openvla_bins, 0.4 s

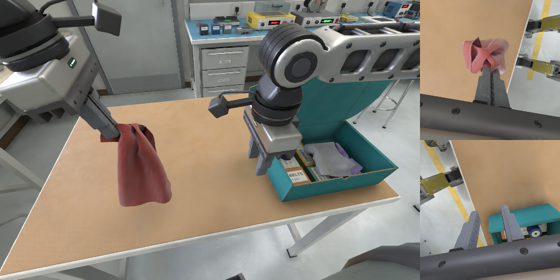R 97 44 367, 0 70 71, -17 -70 69, 34. L -163 -19 292, 20 62 76, 17 74 -65, 2. Base. Head -17 46. Camera 465, 0 -70 -72

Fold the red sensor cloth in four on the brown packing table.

133 129 127 128 128 128 78 137 140 129 125 154 166 0 128 128 128 128 128
